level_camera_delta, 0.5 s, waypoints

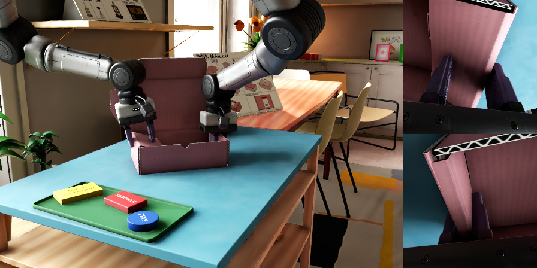R 47 309 1066, 0 100 0, -96 0 -29, 9. L -158 268 1004, 15 99 4, -95 16 -28, 45. Base. Camera 341, 0 25 97, 100 0 0

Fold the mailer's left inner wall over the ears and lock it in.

R499500499500500500491 L493528498494500518499
